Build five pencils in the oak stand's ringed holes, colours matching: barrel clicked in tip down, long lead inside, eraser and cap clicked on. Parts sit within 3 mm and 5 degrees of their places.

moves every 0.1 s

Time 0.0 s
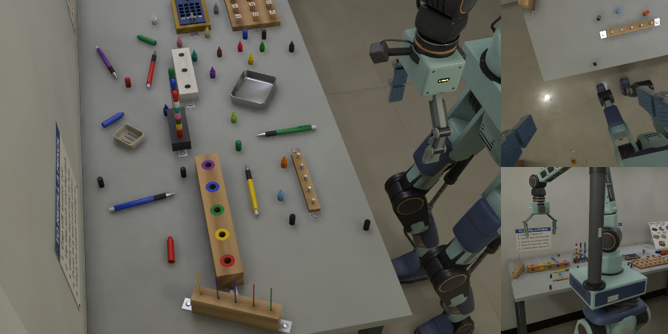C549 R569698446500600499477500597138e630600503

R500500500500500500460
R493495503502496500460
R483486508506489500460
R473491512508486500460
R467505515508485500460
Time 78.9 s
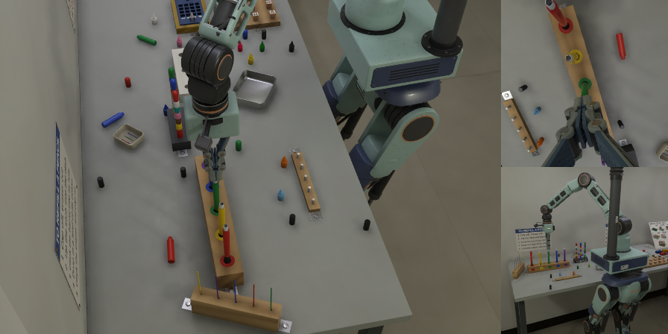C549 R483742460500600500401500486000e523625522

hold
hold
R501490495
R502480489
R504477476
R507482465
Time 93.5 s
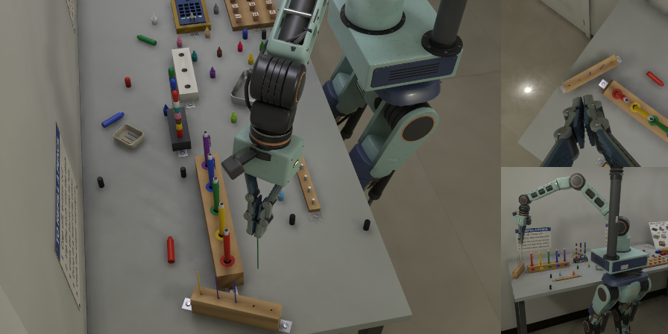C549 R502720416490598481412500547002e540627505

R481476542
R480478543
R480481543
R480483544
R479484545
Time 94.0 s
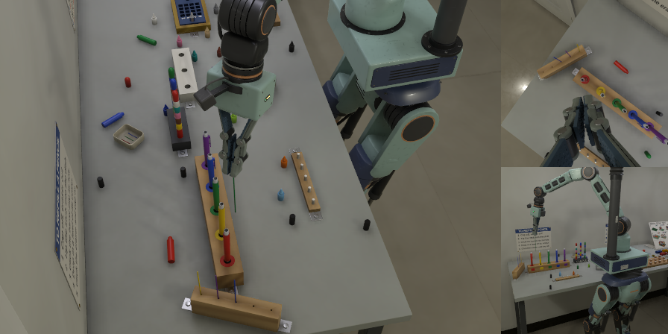C549 R491709440490598481412500547002e540614523

R479486544
R480491541
R483497537
R488505525
R493511515
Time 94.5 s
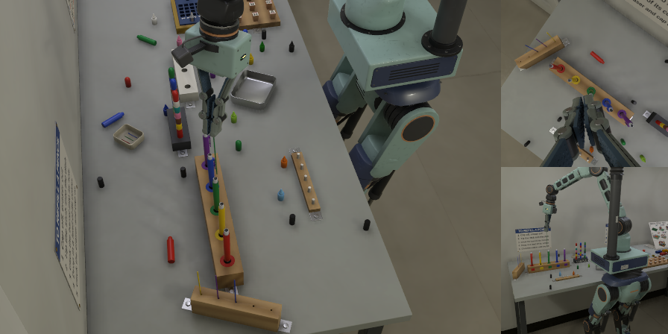C549 R483708459490598481412500547002e541608535

R497509506501500500500
R499503501501500500500
hold
hold
R501504501500500501500
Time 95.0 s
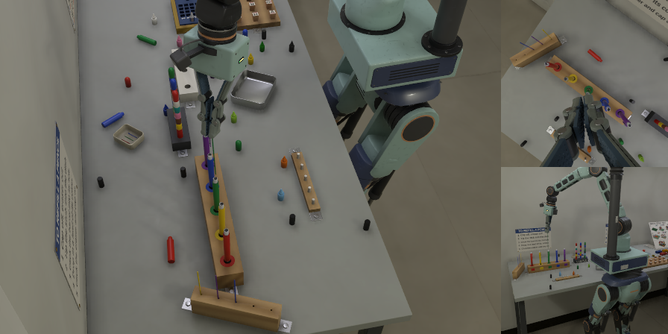C549 R482709459490598482412500547002e540608535

R502507502500500502500
R501508501500500502500
R500508499
R499512499
R500517500
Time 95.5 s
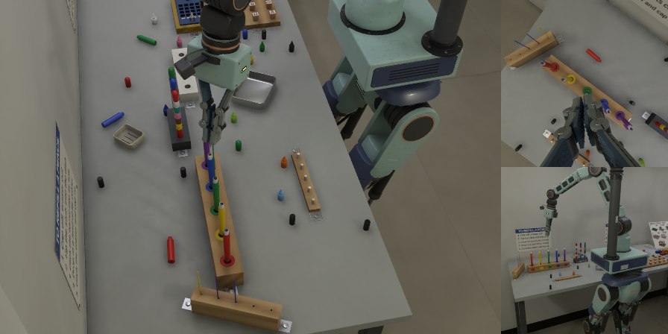C549 R482715460488598483412498547002e540609534

R501526501
R500534500
R500541500
R500542500
R500537501
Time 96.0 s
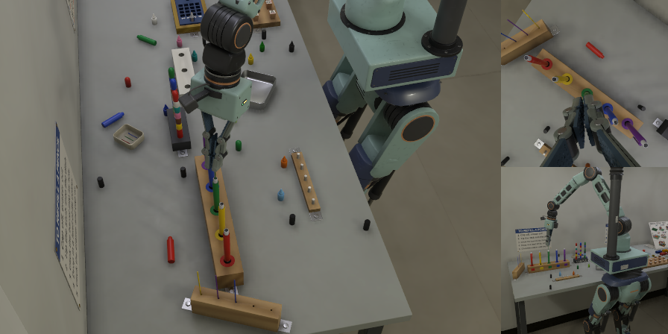C549 R482735460489598483412498547002e534614529

R500527500
R501515501
R500504500
hold
hold
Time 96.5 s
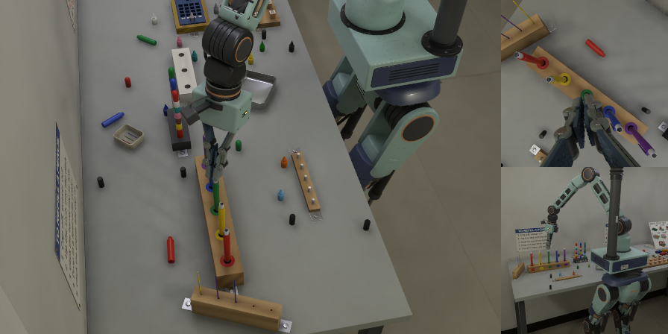C549 R482740460488598482412498547002e532616526

R500500500500500500510
R500500500500500500508
hold
hold
hold
hold
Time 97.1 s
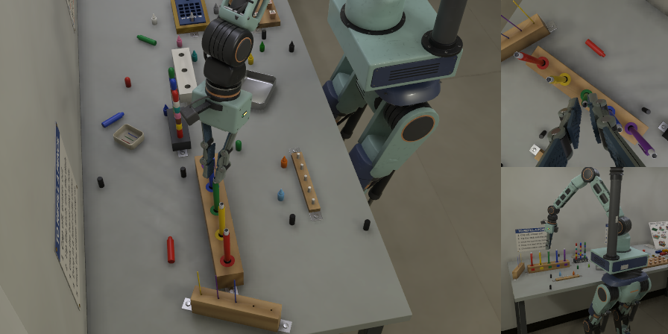C549 R482740460488598482412498547014e532616526

R499489491
R498479480
R496482464
R495492452500500499500
R494499447
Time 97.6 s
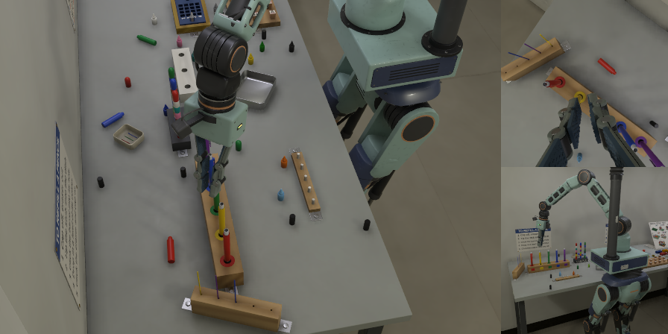C549 R480734442489598483412499547014e531620520

R493501445
R493505446499500500500
R494509448
R494512452
R495515457
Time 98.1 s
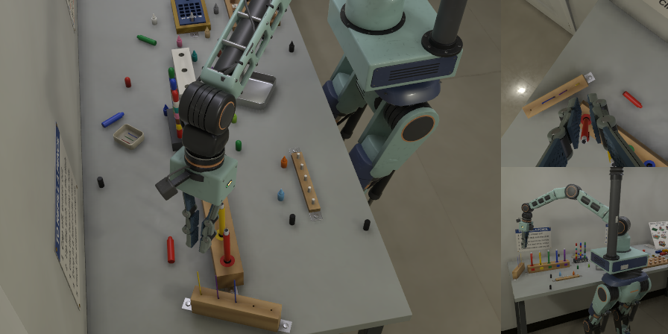C549 R477738414490598483412499547014e526642501

R496518471498500500500
R498518485
R499510494
hold
hold
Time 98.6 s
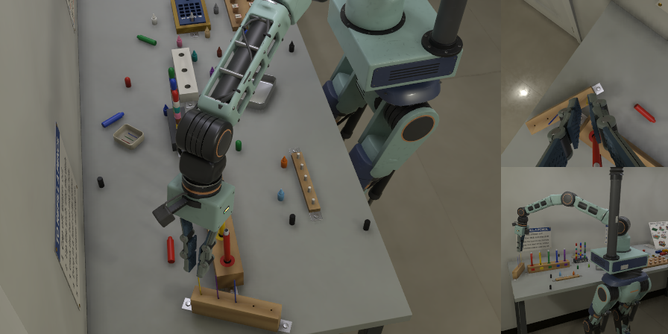C549 R476744408490598482412500547014e525653495

hold
R499505501
R499510500
R500512500
R500511500
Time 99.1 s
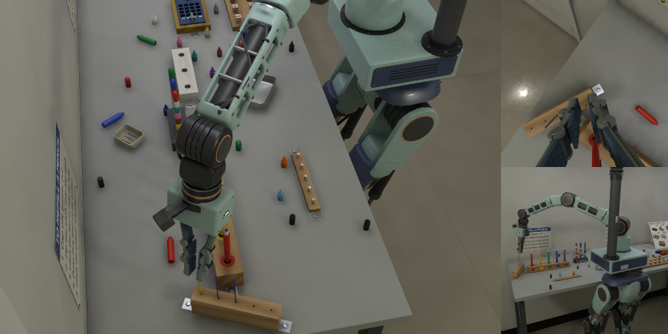C549 R476748408490598481412500547014e524654495

R500508500
R500506500
R500503500
hold
R500500500
R500500500500500500486
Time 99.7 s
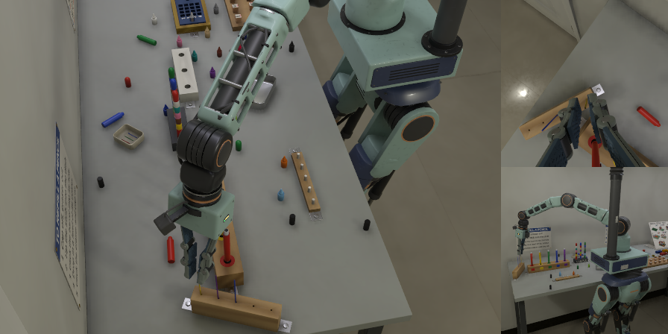C549 R476750408490598481412500547014e524655494

hold
hold
hold
hold
hold
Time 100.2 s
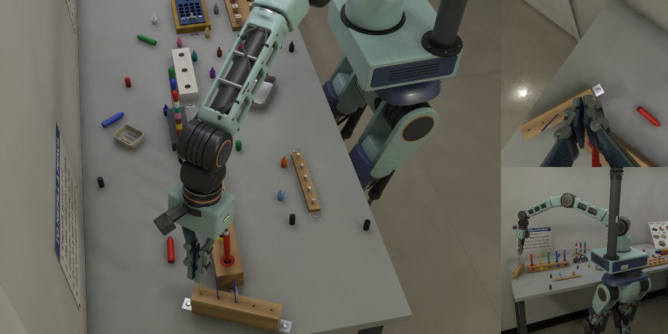C549 R476750408490598481412500547002e524655494

hold
hold
R500486500
R500470501
R501460505
R503457511
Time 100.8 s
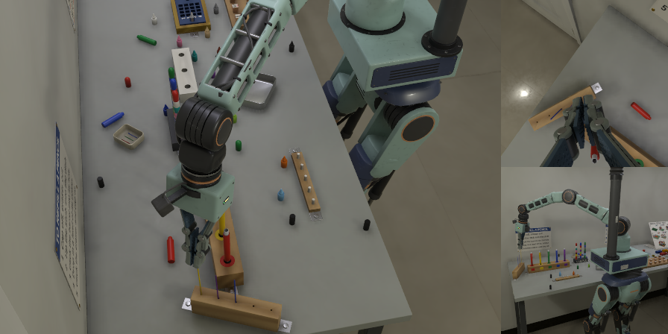C549 R476737410490598481412500547002e525649496

R506458521
R507460529
R508464534
R509467535
R509468537
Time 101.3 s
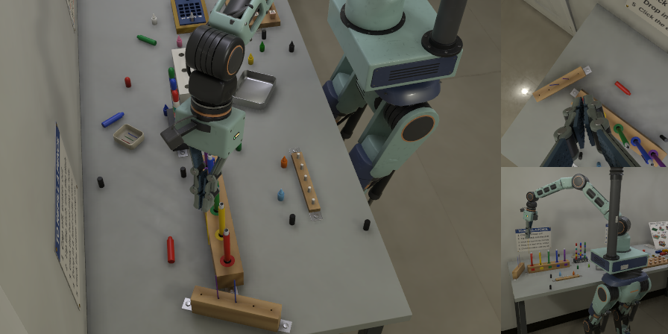C549 R481716426490598481412500547002e531627511

R510470538
R509476536
R508483533
R506496523
R504507513
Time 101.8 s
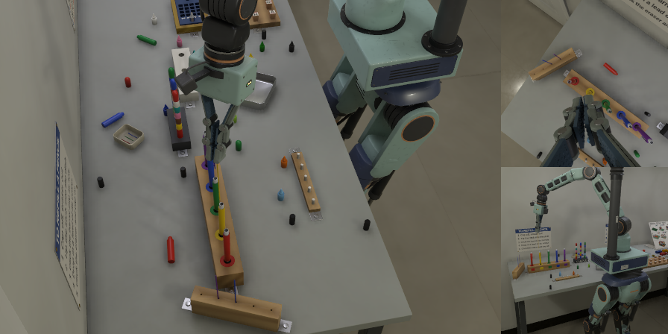C549 R485708443490598481412500547002e538613526

R501509505
R499504501501500500500
hold
R500500500
hold
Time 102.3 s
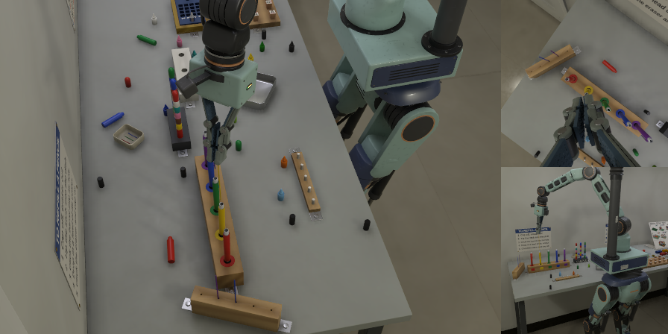C549 R485709444490598482412500547002e538613526

R502503500500500501500
R503507500
R502508500500500501500e504500496
R500509499
R500512499
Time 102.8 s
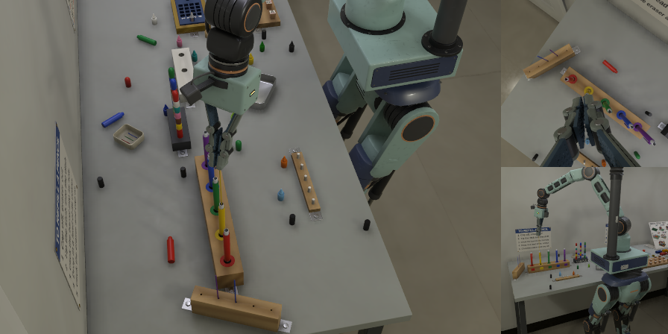C549 R486713443489598482412499547002e539614525

R500517501
R500525501
R500534500
R500541500
R500543500
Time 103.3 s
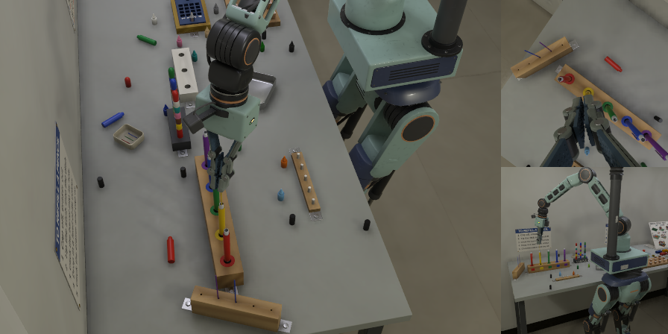C549 R486731443489598482412499547002e536618520

R500535500
R500527501
R500514501
hold
hold
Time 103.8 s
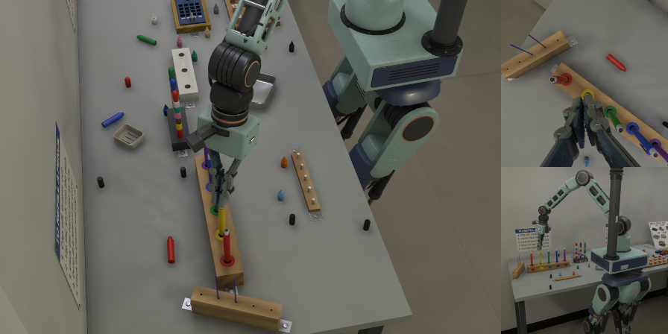C549 R486740444489598482412499547002e533622517

R500500500501500500510
R500500500501500500508
hold
hold
hold
hold
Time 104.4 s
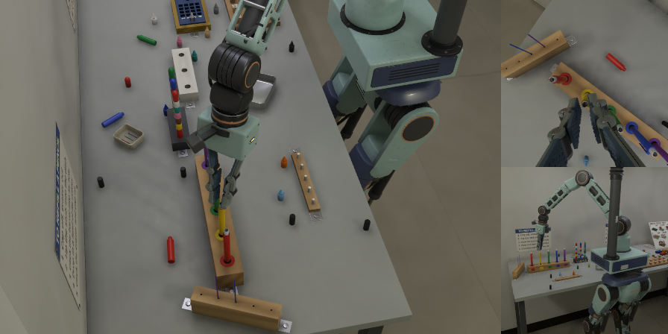C549 R486740444489598483412498547014e533622516

R502488491
R504478480
R506482464
R508493452
R509502446499500499500
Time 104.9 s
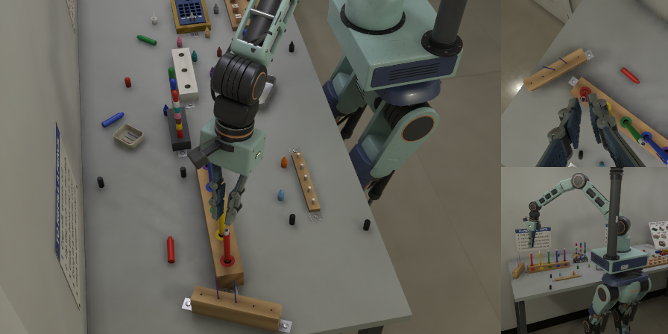C549 R489734426489598483412499547014e534626510

R510507446
R509512451
R507516459
R505519471499500500500
R502520485
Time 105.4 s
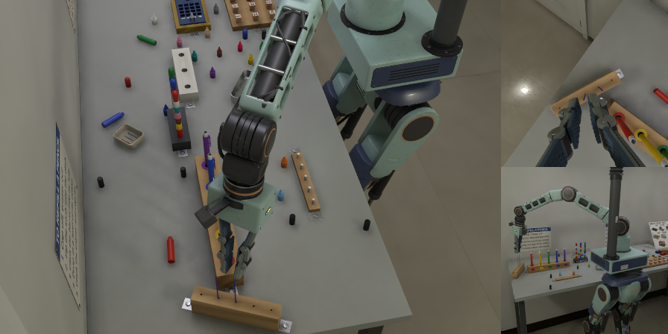C549 R493742405490598483412500547014e534645494

R500513495
hold
R500499500
hold
R500501500
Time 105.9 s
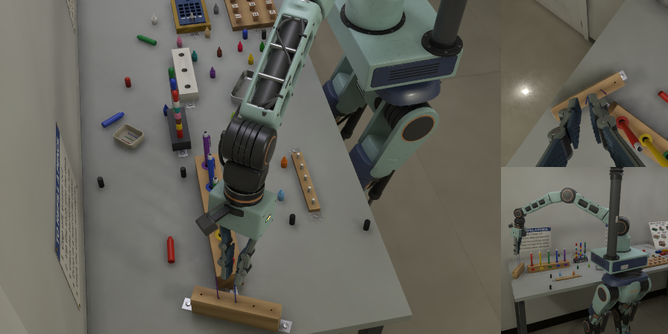C549 R493744404490598482412500547014e534647493

R500505500
R499509500
R499511499
R500510499
R500509500
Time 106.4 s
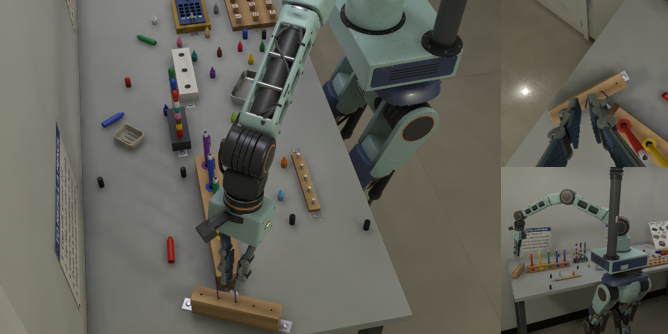C549 R492748404490598482412500547014e533649492

R500507501
hold
hold
hold
R500500499500500500486
hold
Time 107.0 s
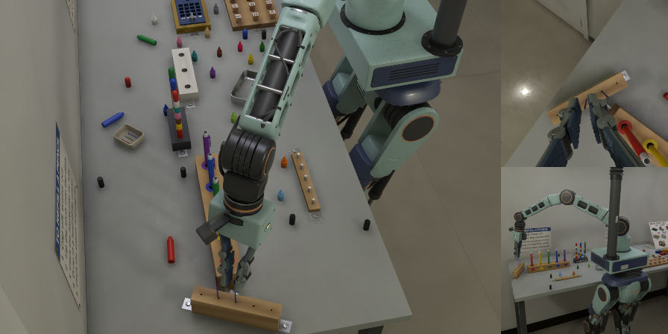C549 R492750404490598482412500547012e533650491

hold
hold
hold
hold
hold
hold
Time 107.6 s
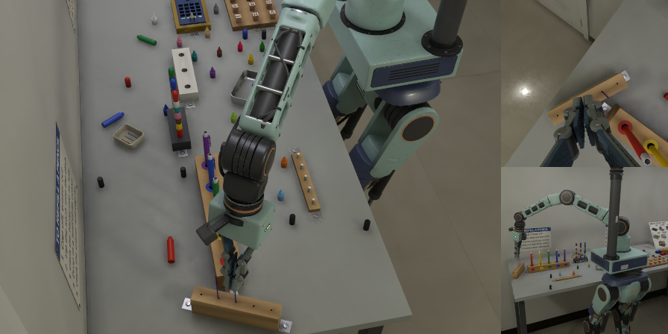C549 R492750404490598482412500547002e533650491

R500484500
R500467501
R500454503500501500500
R499450505500502500500
R497449511500503500500
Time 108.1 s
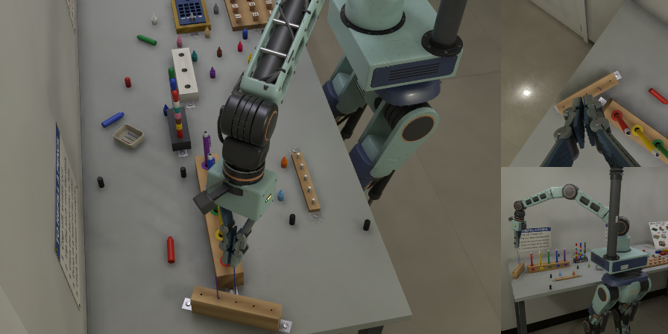C549 R492729406489598481413500549002e535641495

R495450520501503499500
R494456530501503499500
R493462536501504500500
R492470542501504500500
R491475547501504499500
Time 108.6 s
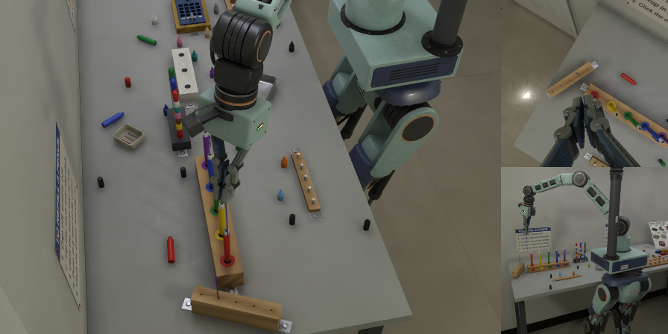C549 R489708424488598482416500555002e538624510

R490482550501503499500
R490486551501503500500
R490491551501503500500
R489495553501504499500
R489499553501504499500
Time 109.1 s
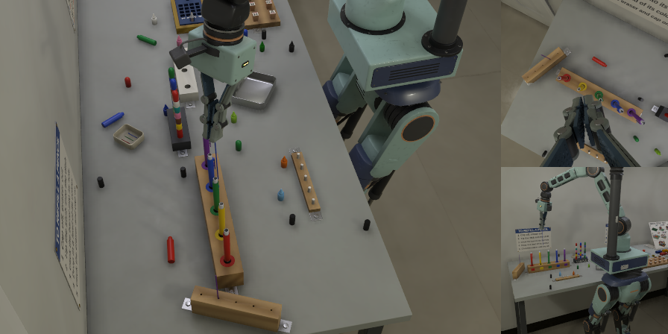C549 R483702453488598483420501560002e543610530

R490503552501503500500
R491507549501503500500
R491511542501503500500
R494515528501503500500
R497517515
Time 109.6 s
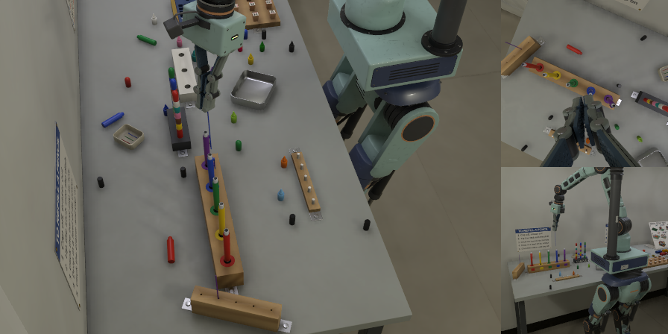C549 R479708474487598484423500564002e547604541

R499511506
hold
hold
hold
R500503500500500501500
R501507500499500502500
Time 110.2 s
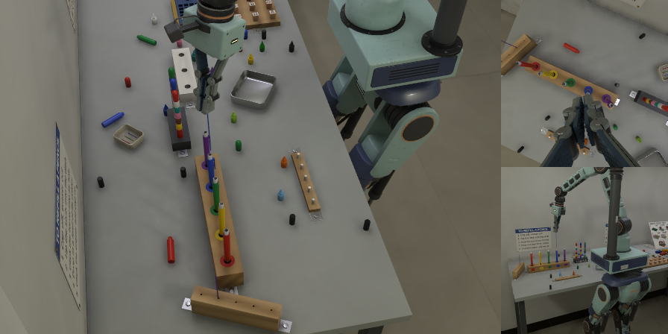C549 R479710475486598485423499564002e546605541

R501508500
R500508500
R499511499
R500517500
R500526500
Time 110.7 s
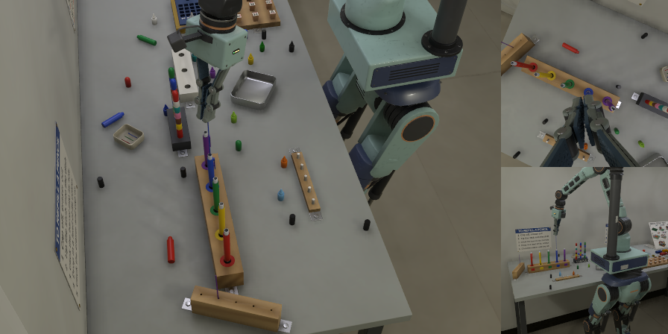C549 R479716475485598484423499564002e545605540

R500535501
R500541500
R500542500
R500536500
R500527501
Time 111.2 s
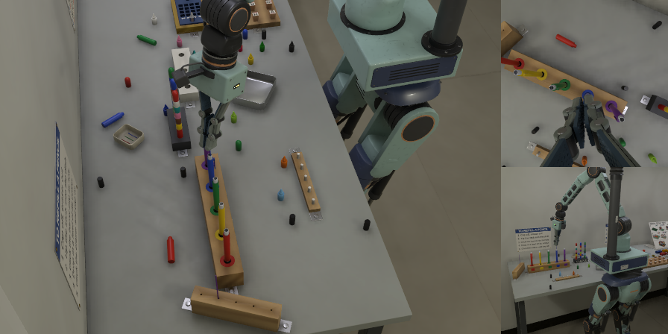C549 R479737475485598484423499564002e537611533

R500514501
R501504500
hold
hold
R500499500500500500510
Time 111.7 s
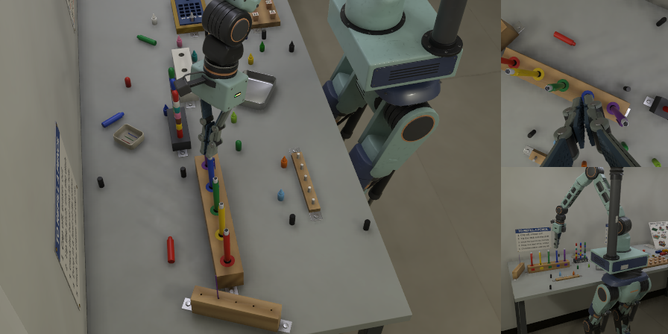C549 R479741475485597484423499564002e535612531

R500499500500500500508
hold
hold
hold
hold
R500491492
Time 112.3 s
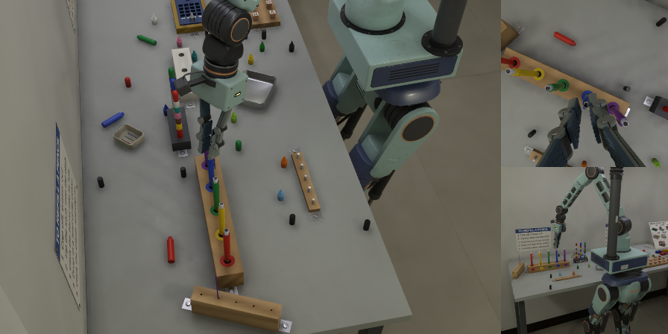C549 R479740475485597484423499564014e535612532

R501482482
R503483468
R504490456
R504496450
R504499450500500499500
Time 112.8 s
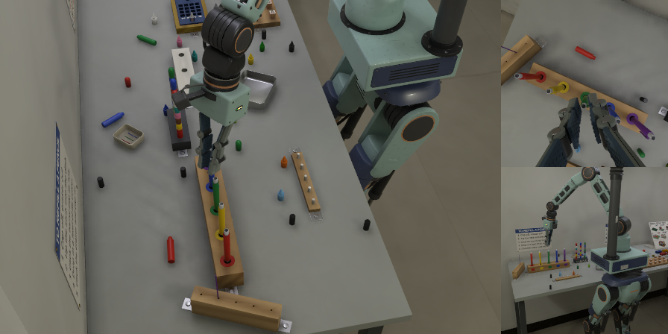C549 R480734457485598484424499564014e537615524

R504501450
R504502449
R504504450
R505505450
R504507451
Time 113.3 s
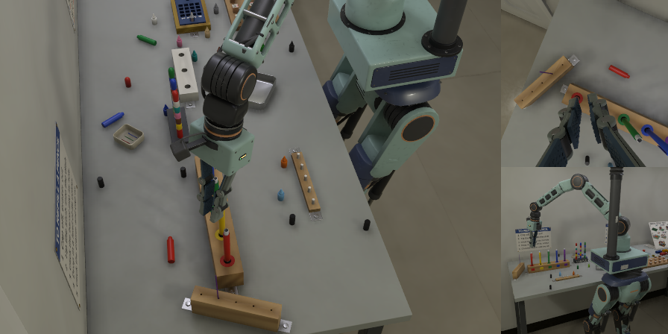C549 R483735429486598485423499564014e534628507

R504508451499500500500
R503511456
R502513463499500500500
R501515475
R501515487
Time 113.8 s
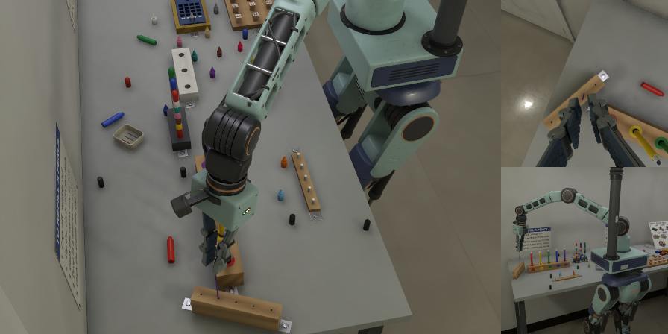C549 R484741408487598485424500564014e533648493

R500509495
hold
hold
hold
R499505501
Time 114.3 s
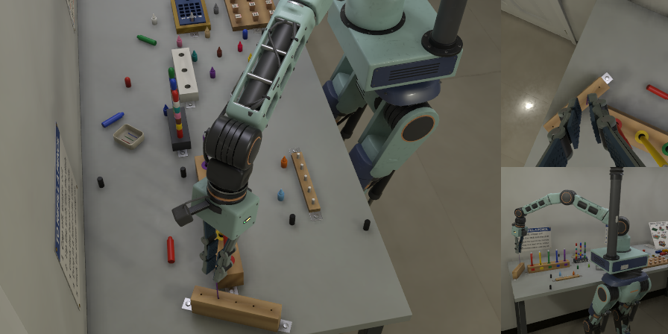C549 R484744406486598484423500564014e533649492

R499510501
R500512500
R500510500
R500508500
R500507500
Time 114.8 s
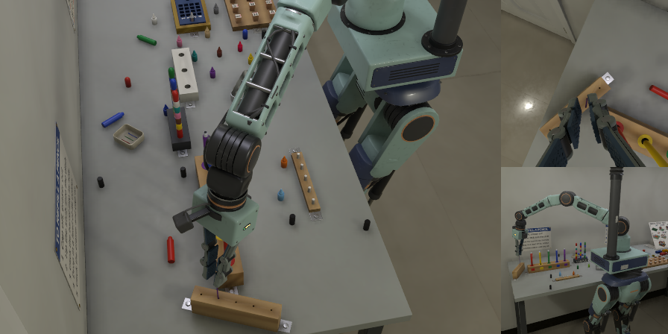C549 R484749406487598484423500564014e532651491

hold
hold
R500499500500500500486
hold
hold
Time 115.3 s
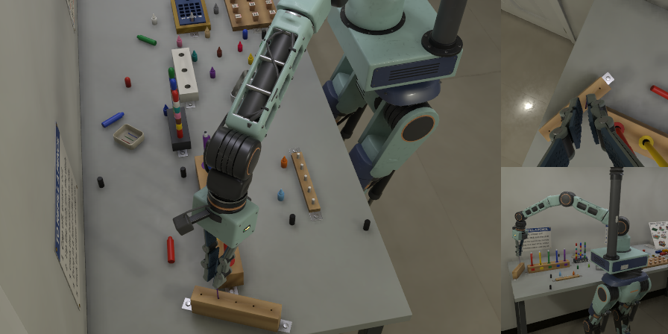C549 R484750406486598484424500564005e532652491

hold
hold
hold
hold
hold
R500484500
